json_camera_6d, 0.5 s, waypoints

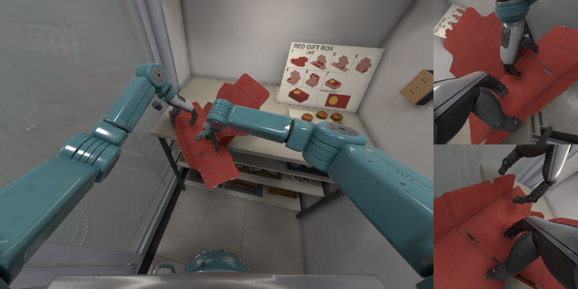R -18 -8 628, 14 71 70, -40 -60 69, 81, tips 15 -2 124, 21 93 126, 4 96 125. L -144 -90 620, -22 65 73, -89 17 -42, 60, tips 15 -9 124, 22 -84 126, 4 -84 125. Base. Head 0 50. Camera 1304, 0 -64 -77
{"right": {"position": [-0.018, -0.008, 0.628], "rotation": [-0.904, 0.375, -0.203, -0.404, -0.601, 0.690], "gripper": 0.081, "thumb": [0.015, -0.002, 0.124], "index": [0.021, 0.093, 0.126], "middle": [0.004, 0.096, 0.125]}, "left": {"position": [-0.144, -0.090, 0.620], "rotation": [0.397, 0.740, -0.543, -0.891, 0.168, -0.422], "gripper": 0.060, "thumb": [0.015, -0.009, 0.124], "index": [0.022, -0.084, 0.126], "middle": [0.004, -0.084, 0.125]}, "base": [0.000, 0.000, 0.000], "head": [-0.001, 0.881]}

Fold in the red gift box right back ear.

{"right": {"position": [-0.017, -0.001, 0.634], "rotation": [-0.903, 0.379, -0.202, -0.401, -0.580, 0.709], "gripper": 0.086, "thumb": [0.015, -0.002, 0.125], "index": [0.023, 0.102, 0.124], "middle": [0.004, 0.097, 0.125]}, "left": {"position": [-0.158, -0.053, 0.657], "rotation": [0.392, 0.734, -0.554, -0.892, 0.156, -0.424], "gripper": 0.061, "thumb": [0.015, -0.009, 0.124], "index": [0.022, -0.084, 0.125], "middle": [0.004, -0.084, 0.126]}, "base": [0.000, 0.000, 0.000], "head": [-0.001, 0.881]}
